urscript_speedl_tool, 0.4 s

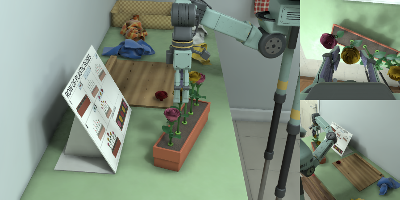R 112 589 1240, 2 100 -7, 0 7 100, 58. Base. Camera 806, 1 44 90, 100 -3 0

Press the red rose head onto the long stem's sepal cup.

speedl(in_tool([0.001, -0.001, -0.017, -0.04, 0.01, 0.00]), a=5)
rq_move(131)
set_base([0.000, 0.000, 0.000])
